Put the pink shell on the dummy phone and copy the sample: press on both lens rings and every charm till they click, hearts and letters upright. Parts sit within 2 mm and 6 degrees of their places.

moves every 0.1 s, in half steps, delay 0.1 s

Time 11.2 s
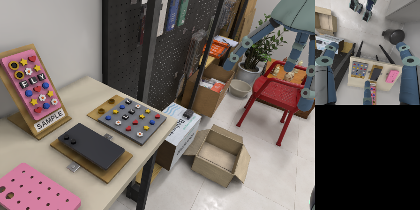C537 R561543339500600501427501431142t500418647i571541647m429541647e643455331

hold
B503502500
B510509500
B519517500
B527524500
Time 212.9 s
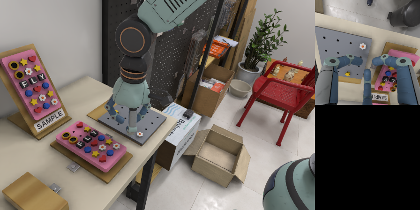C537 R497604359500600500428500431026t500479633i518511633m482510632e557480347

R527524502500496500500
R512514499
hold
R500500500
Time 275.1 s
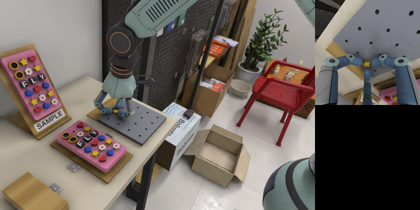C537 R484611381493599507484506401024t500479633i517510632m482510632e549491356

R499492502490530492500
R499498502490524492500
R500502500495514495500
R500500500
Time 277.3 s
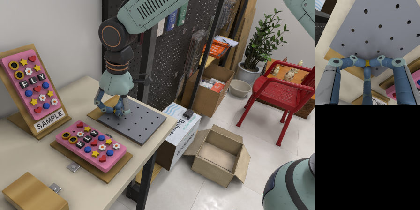C537 R483611381500600500468500405012t500486632i512507633m487507633e547495358

hold
hold
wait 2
R500496500
R500492500
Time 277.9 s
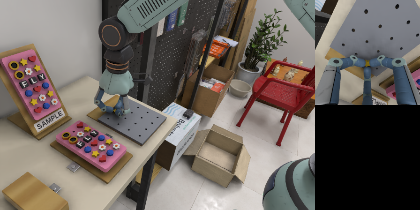C537 R483611381500600500468500405012t500486632i512507633m487507633e547495358

R500486500
R500478498
R491464488500506500500
R481454474500512500500
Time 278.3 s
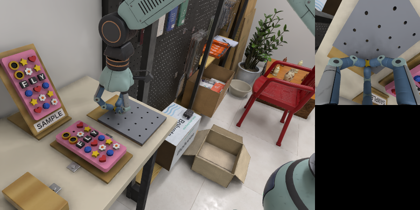C537 R483608381500600500468500405012t500486632i512507633m488507633e548493357

R470462460500518500500
R461476448500526498500
R453490441500530498500
R450498438500530500500
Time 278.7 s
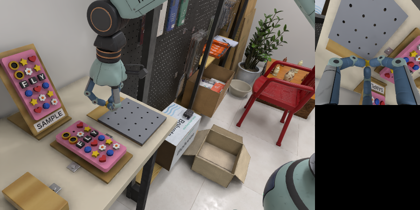C537 R477600373500600500455501411012t500486632i512507633m488507633e548491352

R452500437498530500500
R454500437498530500500
R458502444500526500500
R465504455500522500500
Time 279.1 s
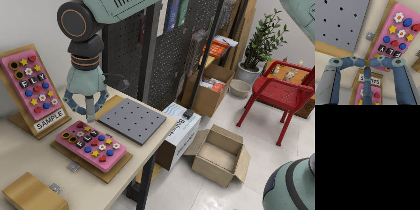C537 R467600360500600500436500423012t500486632i512507633m488507633e542496346

R474504469500516502500
R485506481500508502500
R493504489498504500500
hold
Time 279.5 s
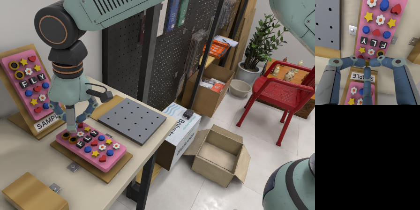C537 R461601352500600501427501432012t500486632i512507633m488507633e539500342

hold
R500500502
hold
hold
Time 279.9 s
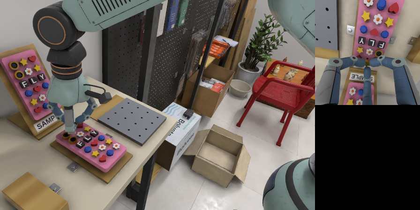C537 R461601352500600500427500432012t500486632i512507633m488507633e538500342

hold
R498506499
R498512499
R498516499500502500500
R500516500
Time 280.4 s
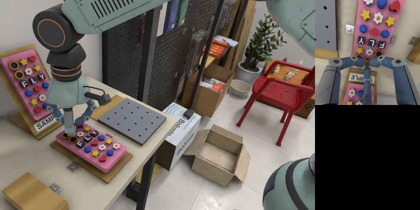C537 R461603352500600500426500432012t500486632i512507633m488507633e538501342

R500514500
R500510500
hold
hold
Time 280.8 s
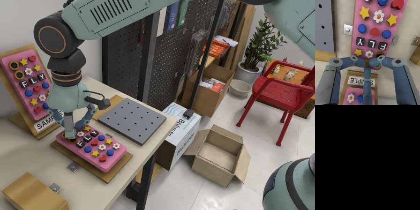C537 R461605352500600500426500433012t500486632i512507633m488507633e537503342

hold
Rt500504497i494497496m506497496
R500498500t500499500i499500500m501500500
Rt500498500i502501500m498501500
R500498500t500496500i503502500m497502500
R500490500t500497500
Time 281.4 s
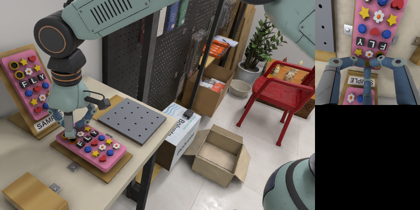C537 R461605352500600500426500433012t500485632i512507633m487507633e537503342

R498480500
R497474503500506500500
R493474506500514500500
R488480509500522500500
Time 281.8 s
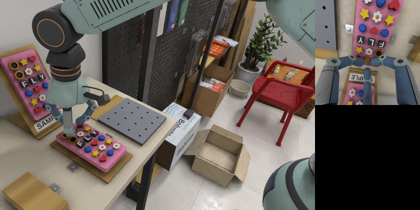C537 R460601352500600500424500435019t500483632i515509633m485509633e538501342

R486484510500524500500
R489492507500520500500
R493498504500512500500
R497500503502506500500
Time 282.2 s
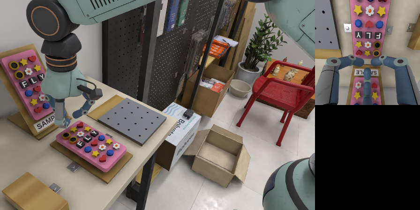C537 R458598354500600500415500447019t500483632i515509633m485509633e537502343

hold
R500500500500500500500
hold
hold
R503504497t500505501i495497500m505497500
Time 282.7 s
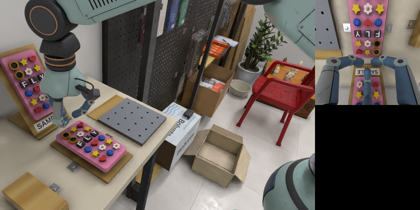C537 R457598354500600500414500449019t500483632i515509633m485509633e537503343

R509506496
R511510493t500505500m505497499
R513514493t500502499i497498498m504498498
R511518493t500507495i490494492m510494492
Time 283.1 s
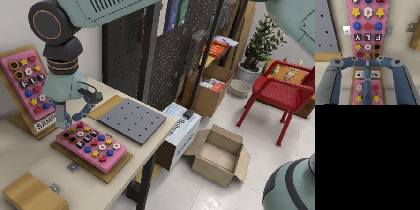C537 R459600353500600500414500449008t500488633i510506633m489506633e538502343

R511518493t500502499i496498498m503498498
R507516494t500505497i492496495m507496495
R503512497t500499501i500501501m500501501
R500508500t500499502i502502502m499502502
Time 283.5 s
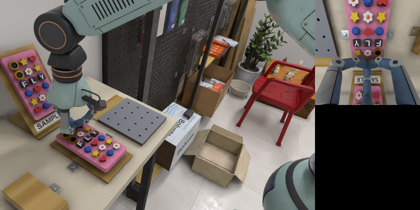C537 R461603352500600500414500449000t500491631i507503630m493503630e538501342

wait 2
Ri501500501m499501501
hold
R500502500
R500508500
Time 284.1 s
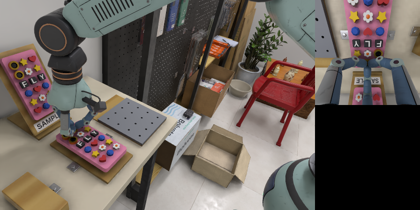C537 R461604352500600500414500449004t500490633i509505633m491505632e538502342

R500522500
R500534500
R502538500
R502536500i500501501
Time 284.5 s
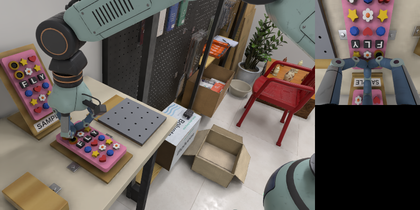C537 R461606352499600500414499449003t500491631i509505631m492505631e537503342

R502512500t500502500i496498499m503498499
R500486500t500505498i491495495m508495496
R500480500t500509494i486492489m513492490
Rt500498502i502501502m498501503
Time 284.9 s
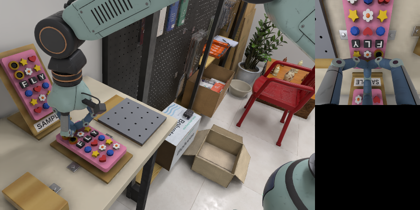C537 R461604352500600500414500449000t500492630i506503630m494503630e537502342

Ri503502503
hold
R500498500t500493501i506504501m493504501
R502482500t500482500i516509500m484510500
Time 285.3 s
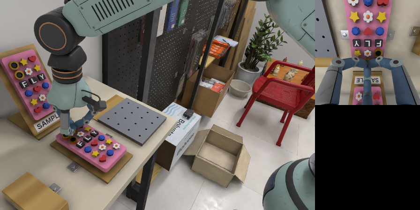C537 R461603352500600500414500449006t500489632i509505633m491505633e538501342

R505466497t500477504i525515509m475515509
R514450490t500474512i529517513m469518514
R525440486t500464513i534520512m470517511
R538434479t500463509i535520506m468518506
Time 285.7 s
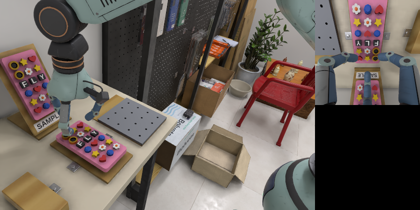C537 R464593350500600500414500449076t500457644i541524645m459524645e542494341

R549436472t500462503i527515502m474515502
R552442469i519511499m479512500
R551452472t500487499
R540466478
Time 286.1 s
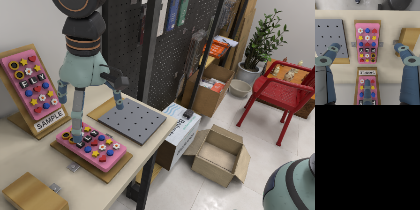C537 R474582345499600500414500449142t500420647i569540647m432539647e551484339

R527480485i501501500
R513490493
hold
hold
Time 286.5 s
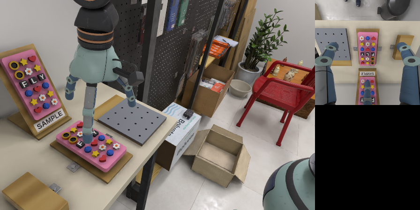C537 R479578342500600500414500449142t500418647i571541646m429541646e557477337

hold
hold
hold
hold
